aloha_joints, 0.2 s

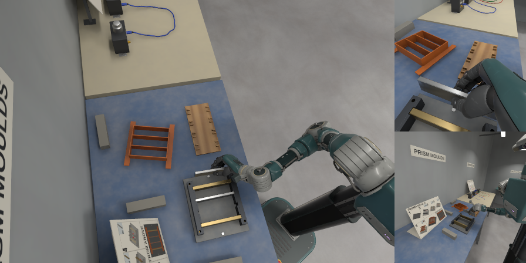R joints -34 19 16 126 -25 -82 124, 284 -449 118, 51 -25 -82, -39 -92 4, 5, tips 16 36 124, 21 56 125, 4 55 125, -13 54 122, -27 63 109. Torso joints 886. Base. Camera 645 -264 1294, -32 -28 -91, -78 61 8
[-0.600, 0.325, 0.280, 2.195, -0.442, -1.430, 2.172, 0.05, 0.016, 0.036, 0.124, 0.021, 0.056, 0.125, 0.004, 0.055, 0.125, -0.013, 0.054, 0.122, -0.027, 0.063, 0.109, 0.886, 0.000, 0.000, 0.000]

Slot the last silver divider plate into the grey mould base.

[-0.501, 0.277, 0.136, 2.204, -0.563, -1.528, 2.157, 0.00, 0.017, 0.057, 0.116, 0.020, 0.044, 0.121, 0.005, 0.049, 0.122, -0.012, 0.052, 0.121, -0.027, 0.063, 0.109, 0.886, 0.000, 0.000, 0.000]
